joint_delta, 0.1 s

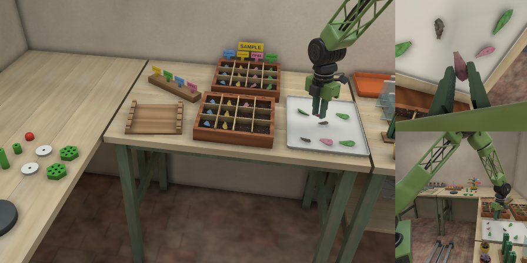R joints 5 40 109 -2 37 80, 784 -68 73, -11 -1 -99, -99 -11 11, 22. Torso joints 622. Base. Camera -31 787 831, 72 -35 -60, -43 -90 1

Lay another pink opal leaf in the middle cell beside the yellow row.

R458514460493517427499 B500500500
